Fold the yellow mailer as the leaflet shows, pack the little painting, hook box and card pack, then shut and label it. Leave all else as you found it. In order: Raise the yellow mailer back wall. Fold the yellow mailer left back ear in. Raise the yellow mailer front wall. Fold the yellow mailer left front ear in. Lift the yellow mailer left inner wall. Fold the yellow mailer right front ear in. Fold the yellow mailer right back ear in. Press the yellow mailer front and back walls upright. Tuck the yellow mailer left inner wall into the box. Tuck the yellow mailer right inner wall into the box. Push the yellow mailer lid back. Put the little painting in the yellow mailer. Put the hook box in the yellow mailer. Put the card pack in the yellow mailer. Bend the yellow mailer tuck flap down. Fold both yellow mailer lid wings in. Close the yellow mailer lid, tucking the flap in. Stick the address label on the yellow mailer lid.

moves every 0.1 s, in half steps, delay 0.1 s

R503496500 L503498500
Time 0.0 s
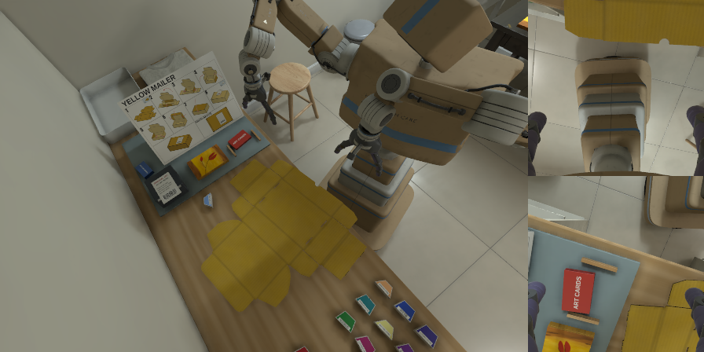C561 R472699427500600500578500437126t500426646i500574647e492615476 L554692362500600500422500563126t500575646i500426647e602613337

R503494500 L503494500
R503486500e500488497 L503486500e497492502
R503474500e502474496 L504476502e498480501
R503464500e502462496 L506466501e500470503
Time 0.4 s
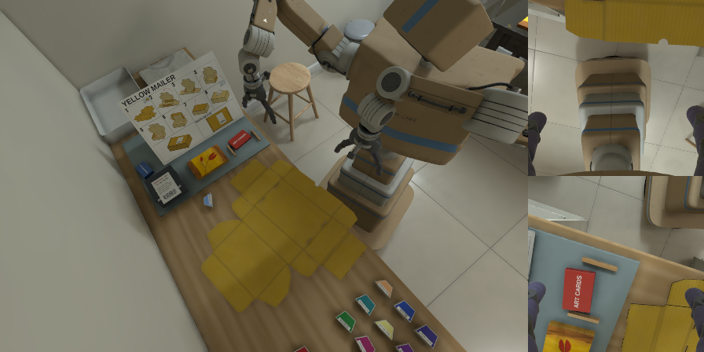C561 R472697427500600500578500437126t500426646i500574647e492614476 L554690362500600500422500563126t500575646i500426647e602613337

R504458502e503458498 L504458499e499462506
R504450502e505454496 L503450500e501458507
R503446500e505450496 L503448500e502456509
R504450499e502454496 L503452500e499458506
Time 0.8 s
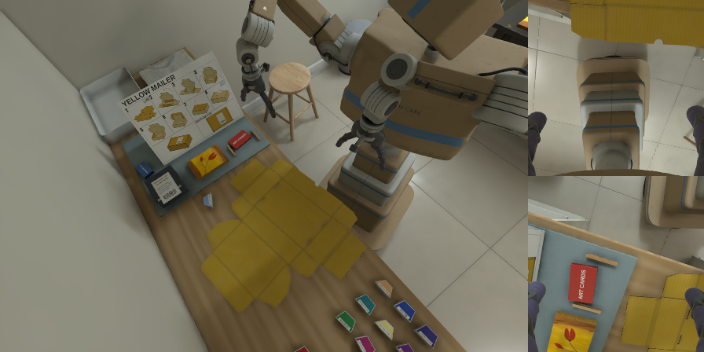C561 R472687427500600500578500437126t500426646i500574647e494605476 L554681362500600500422500563126t500575646i500426647e603605337

R504454499e500456497 L503454500e498460504
R503454500e500454497 L503454500e498460504
R503454500e500456497 L504456502e498458504
R503454500e500456497 L504456502e498458504
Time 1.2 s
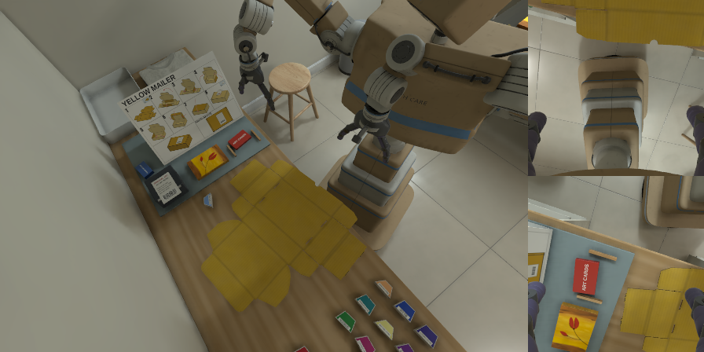C561 R473678427500600500578500437126t500426646i500574647e494595476 L554671362500600500422500563126t500575646i500426647e603595338

R503454500e500454497 L506454501e498458504
R503458500e500458497 L504458499e497462502
R503456500e500458497 L503458500e498460504
R503458500e499460498 L503460500e498462504
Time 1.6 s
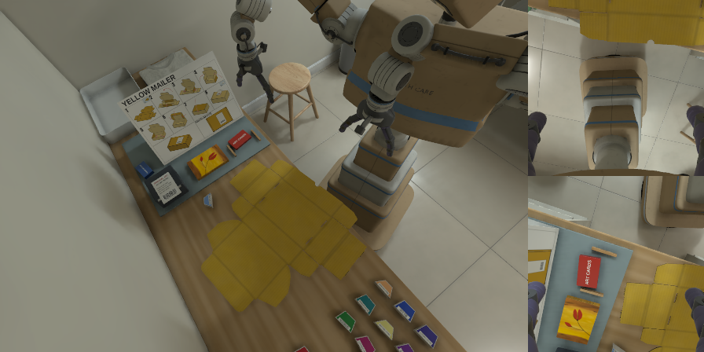C561 R472668427500600500578500437126t500426646i500574647e495583476 L554661362500600500423500563126t500575646i500426647e603584339

R503456500e500458497 L503458500e498460504
R504456499e500458497 L503456500e498460504
R504456499e500458497 L504456499e498460504
R503458500e499460498 L506460501e497462502
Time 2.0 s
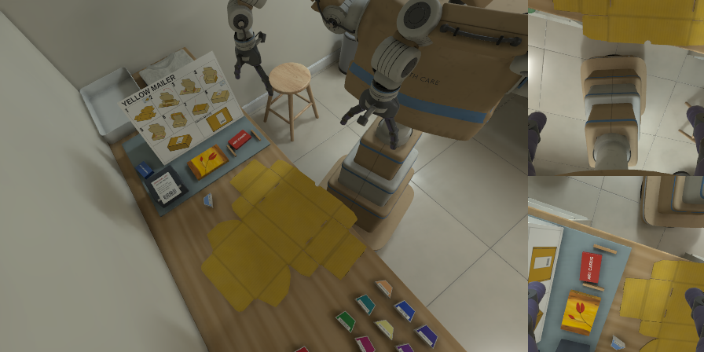C561 R472660427500600500578500437126t500426646i500574647e495576475 L554653362500600500423500563126t500575646i500426647e604577339

R503458500e499460498 L506460501e497462502
R503456500e500458497 L503456500e498460504
R504458502e500460497 L503458500e497462502
R504458502e498460497 L504458502e497464502
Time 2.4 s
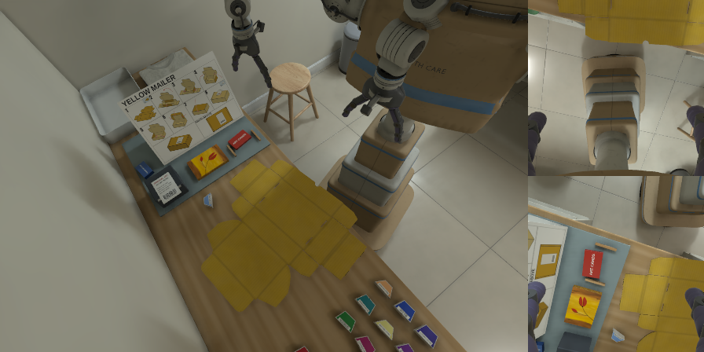C561 R472651427500600500578500437126t500426646i500574647e495567475 L554644362500600500422500563126t500575646i500426647e604569339

R504462499e496462495 L506464501e494466499
R504470499e494466495 L504474499e493470498
R503482500e495480496 L504484499e494482499
L503492500
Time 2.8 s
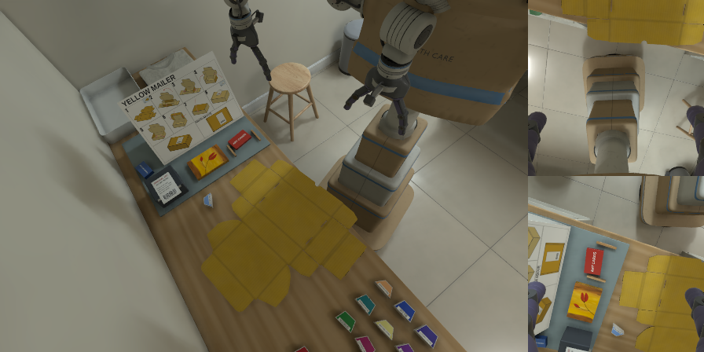C561 R472645427500600500578500437126t500426646i500574647e495558475 L554638362500600500422500563126t500575646i500426647e603561338

hold
hold
hold
hold
R497514512482500506500t500509500i500491500 L509512483510490510500t500491500i500510500e520510451
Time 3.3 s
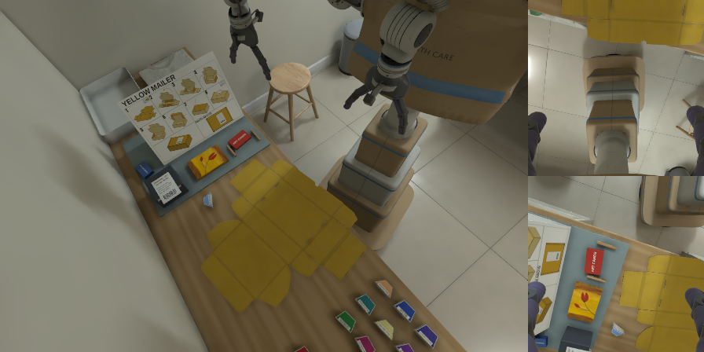C561 R472645427500600500578500437126t500426646i500574647e495558475 L554638362500600500422500563126t500575646i500426647e603560338

R490532523464498513500t500512500i500488500 L515528468518480519500t500488500i500512500e542524404
R489540521458496515500t500511500i500489500e509598619 L520534464522476521500t500489500i500511500e550538395
R489544516461494512500t500508499i500490499e523584598 L519534465522476518500t500491499i500510499
R490548510463494511500t500507500i500489500e536560579 L519536462521476517500t500493500i500511500
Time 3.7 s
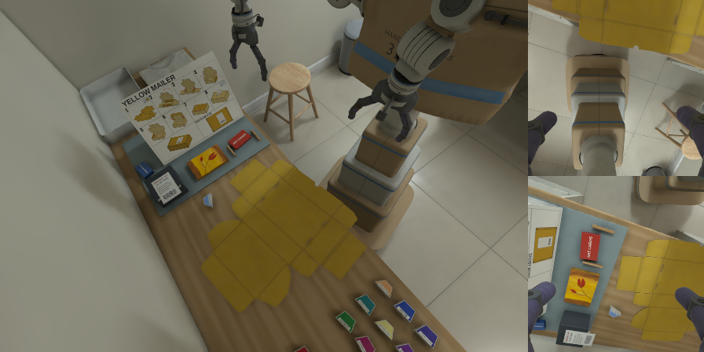C561 R470651430494598479579492439109t500437646i500563647e495572494 L555643357489599510416486553110t500564646i500437647e610565323

R489556506463492514500t500506500i500489500e543524555 L518538458521474517500t500494500i500511500e553564421
R486580498460488516500t500506500i500488500e531518537 L521550446525468516500t500494500i500512500e566582416
R483598485459484519500t500507500i500489500e499542518 L525560435528460513500t500494500i500512500
R486604463468480520500t500507500i500489500 L526568429527456512500t500493500i500512500
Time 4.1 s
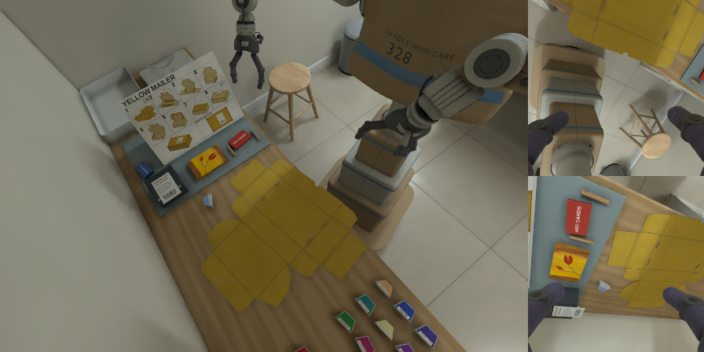C561 R466664429488587451584483449090t500444646i500551647e503580506 L558652348474594522411468531090t500556646i500449647e623579304

R493596442480478520500t500508500i500488500 L525570428526456508500t500492500i500505500
R504588424490474520500t500508500i500488500 L527574423524454504500t500492500i500505500
R510578411498472520500t500508500i500488500 L527574421521454501500t500492500i500503500
R513568403502470519500t500508500i500488500 L527572423519454498500t500492500
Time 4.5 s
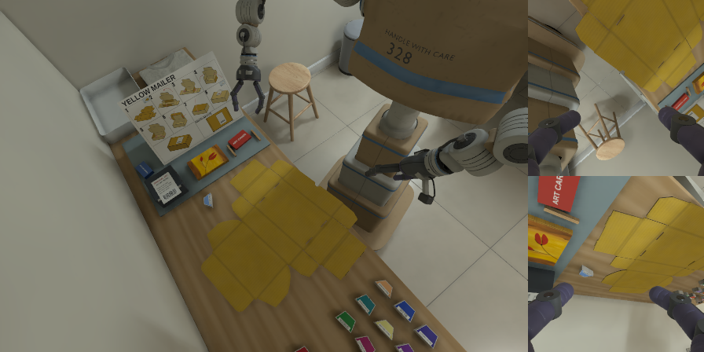C561 R464685417487575435594488467067t500453646i500537647e493597502 L563668332460587529409460493071t500547646i500459647e642597293

R516562396505470519500t500508500i500488500 L525570425515452496500t500499500i500508499
R518556392508470519500t500511500i500487500 L525570425513450495500t500489499i500521496
R519548391509468518500t500512500i500487500 L525570425511450494500t500495499i500507499
R522542392509466518500t500512500i500494500 L522568424508450494500t500498500i500494501
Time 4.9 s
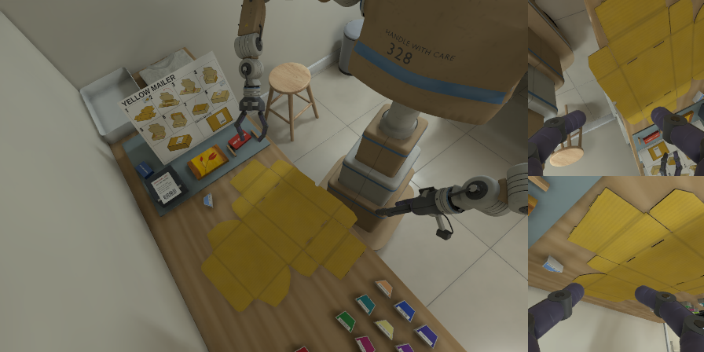C561 R467699395492575435599501489043t500464646i500524647e483617488 L568684315452585524417466457056t500540646i500468646e654609292

R523540386509462521500t500512500i500494500 L522570424505448494500
R521536387509462521500t500513500 L520566428502448493500i500491501
R522534389510460523500t500503499i500493498 L520564428501446494500e501528504
R524534388510456525500t500511496i500481492e504526365 L519564430498446497500t500501500
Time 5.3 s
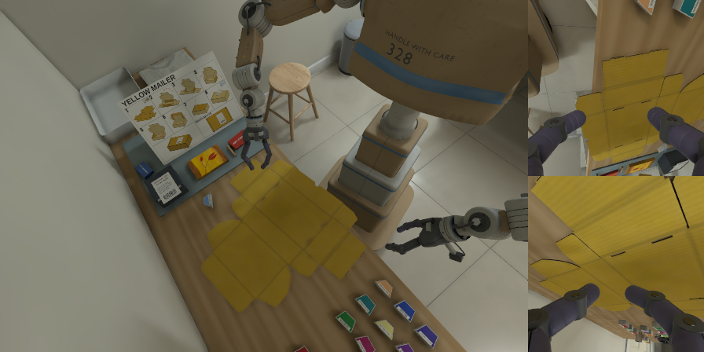C561 R471709370499579438597515517020t500479646i500515647e479632465 L572699299450586510437472427058t500538646i500463647e658617293

R523532386507454528500t500504499i500494498e515514359 L517562434496446495500
R520530388503452530500t500512496i500488494 L516558436498444497500
R517526405502454529500t500500502i500510504 L514550446497450500500
R511512446502472519500 L508528471497470502500
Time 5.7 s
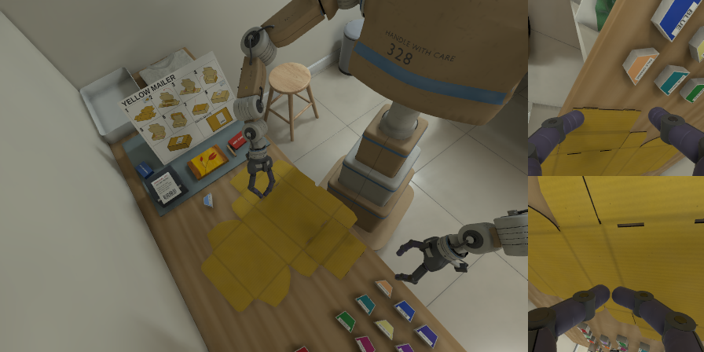C561 R475717346504582443581531550000t500487644i500504643e482636436 L575713283453588490471474408060t500539646i500462647e657624294

R505500484 L502506493
L501496504
hold
Ri500501500
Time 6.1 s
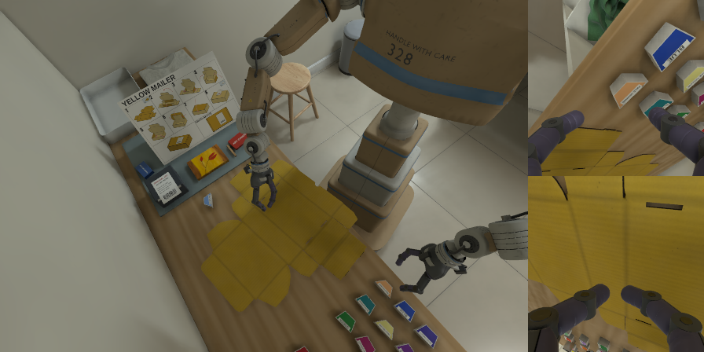C561 R477719338504583444571537560010t500486646i500513646e485636427 L576717279454587482484472405060t500539646i500462647e657627295

hold
R502496503
L500494503
hold
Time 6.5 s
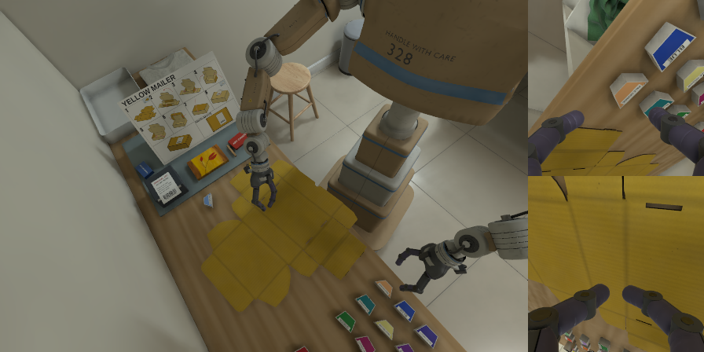C561 R477719338504583444571537560011t500486646i500514646e485636427 L576718279454587482483472405060t500539646i500462647e657627295

R502496503
hold
hold
B503500496
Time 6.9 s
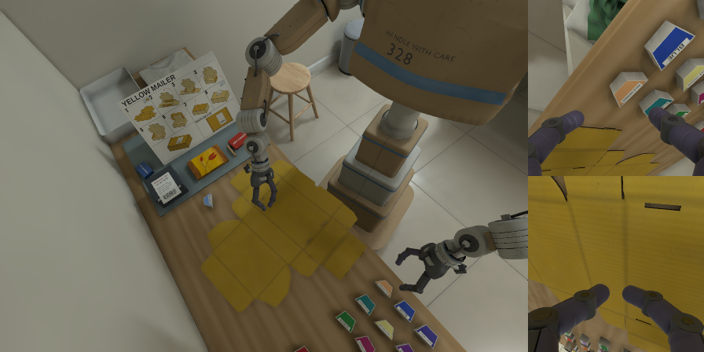C561 R477719339504583444571537560011t500486646i500514646e485636427 L576717279454587482483472405060t500539646i500462647e657627295

B510499485
B518498471
B526497458
B532497450
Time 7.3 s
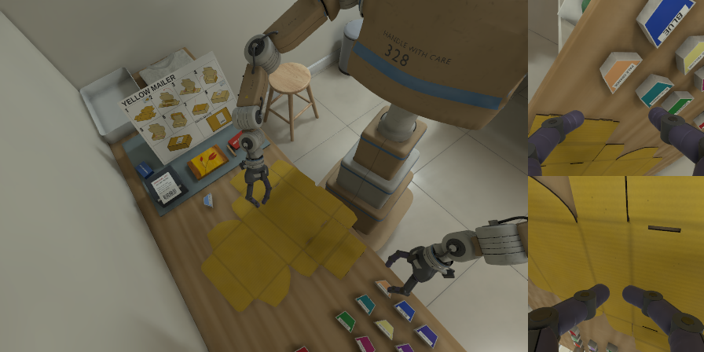C561 R467719344499583444576537554011t500486646i500514646e482636431 L561717276453587486476472407060t500539646i500462647e642627286

B535496446
B534496446
B530497453
B524498463
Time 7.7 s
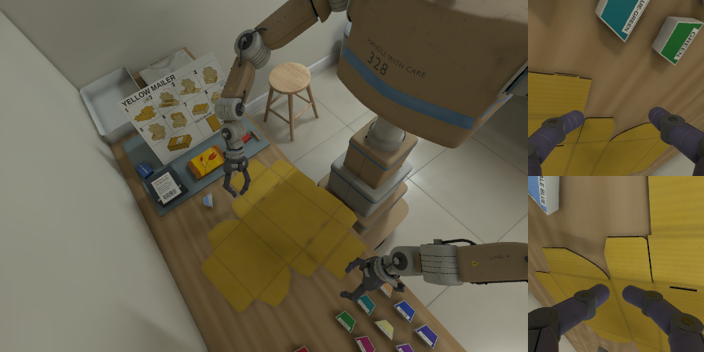C561 R448719354492583445583537543011t500486646i500514646e477636438 L532717275452587493463472411060t500539646i500462647e618627275

B515498477
L507496502500500500500 B507499490
hold
hold
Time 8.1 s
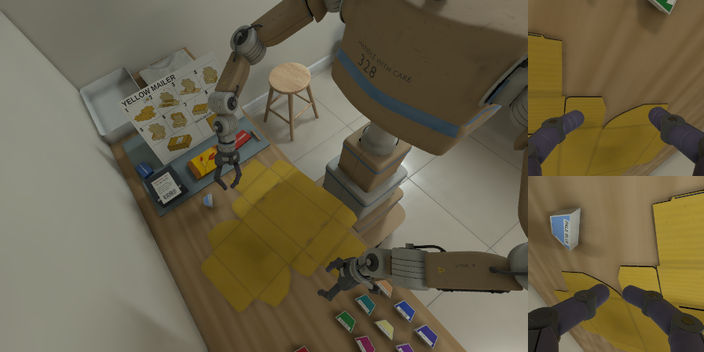C561 R442719360488583445585537538011t500486646i500514646e474636444 L521717276452587495458472414060t500539646i500462647e603627269

L500498500
hold
hold
hold
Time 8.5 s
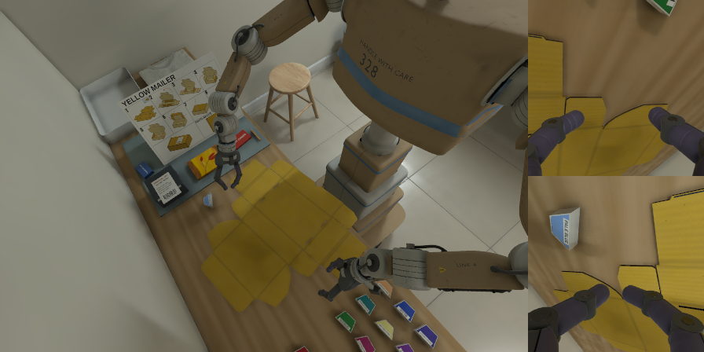C561 R442719360488583445585537538011t500486646i500514646e474636443 L521717275452587496458472413060t500539646i500462647e603627269

hold
R499524506 L497526502
R496552508498500501500 L491554502
R496558505 L492558503
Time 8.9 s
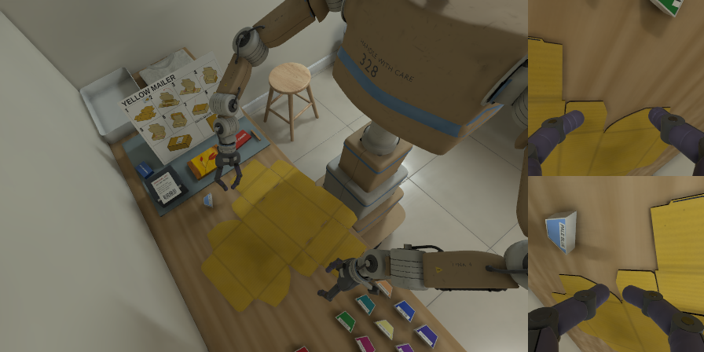C561 R441723360489583445585537538011t500486646i500514646e474637442 L521721276452588496458473413060t500539646i500462647e602628270

R500546503 L498546504
R502532503 L501534502
R505520504 L504522502498500501500
R511510511 L508510507
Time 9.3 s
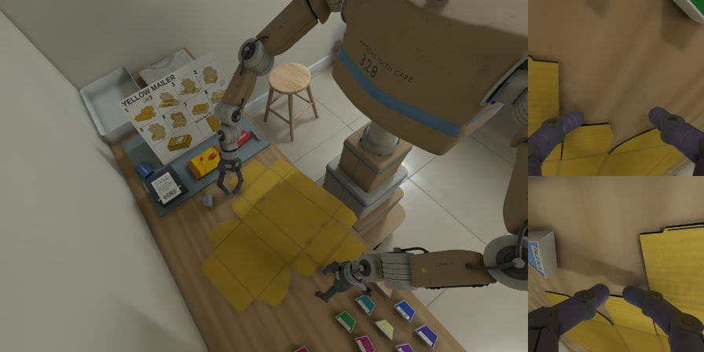C561 R441733361488582445585537538011t500486646i500514646e478642436 L520731275452587496458473413060t500539646i500462647e599635273

R520502520500502500500 L510500510
R534498534502506499500 L513500510
R547498547502510499500i500502501 L514500515500502500500i500497501
R553498552502510499500i500504501 L518500524500512500500i500496501
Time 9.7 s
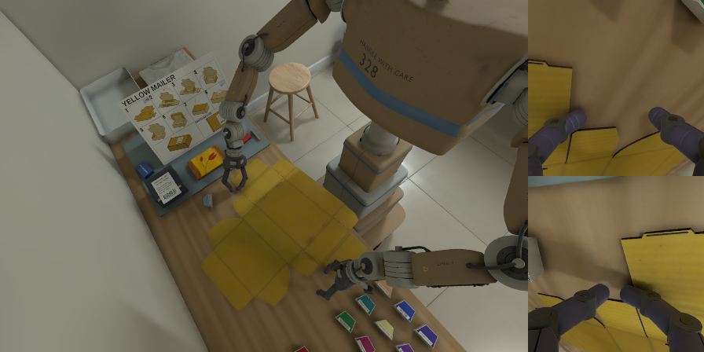C561 R447733367486583446586537535008t500486646i500511645e478644447 L521732277451587496458472414057t500539646i500466646e600636273

R555498554502510496500i500504502 L521498534500520500500i500494501
R555498551502510496500i500505502 L521498537500526500500i500493501
R555498551502512496500 L520498535500526500500i500492501
R552500551502512496500i500505502 L518500524500516500500
